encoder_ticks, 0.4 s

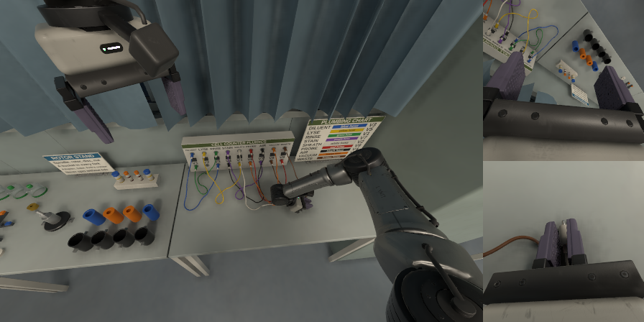R joints 65 63 -115 97 64 -106 -3, 294 -526 22, -56 -66 -50, -76 65 0, 12. L joints 137 -1 -106 64 139 -98 62, 471 -77 598, 0 0 -100, 0 100 0, 94. Torso joints 377. Base. Camera 220 -52 726, 51 -44 -74, -65 -76 0
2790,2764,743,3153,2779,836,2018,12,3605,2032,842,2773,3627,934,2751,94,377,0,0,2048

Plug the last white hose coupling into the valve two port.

2854,2763,736,3204,2785,783,2003,0,3606,2032,842,2771,3627,932,2750,94,376,0,0,2048
